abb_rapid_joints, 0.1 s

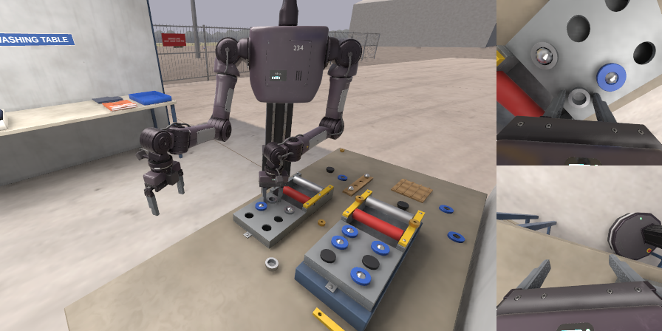R joints 14 8 17 91 13 -107 82, 490 -394 165, 0 0 -100, -93 38 0, 110. L joints -2 2 -44 93 -22 -90 70, 312 -47 48, 0 0 -100, 7 -100 0, 51. Torso joints 915. Base. Camera 1076 -111 619, -88 -4 -48, -4 100 0
T_ROB_R: MoveAbsJ [13.8,8.1,16.8,91.0,12.9,-106.9,81.5], vmax, fine, tool0;
T_ROB_R: g_MoveTo 110.0;
T_ROB_L: MoveAbsJ [-2.1,1.9,-44.0,93.3,-21.7,-90.3,70.0], vmax, fine, tool0;
T_ROB_L: g_MoveTo 50.9;
Set_torso [914.8];
Set_base [0.0,0.0,0.0];

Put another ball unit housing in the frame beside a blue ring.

T_ROB_R: MoveAbsJ [13.7,8.1,16.8,91.1,12.9,-106.9,81.5], vmax, fine, tool0;
T_ROB_L: MoveAbsJ [-2.8,1.8,-43.4,95.1,-21.9,-91.8,69.6], vmax, fine, tool0;
Set_base [-0.1,0.1,0.0];
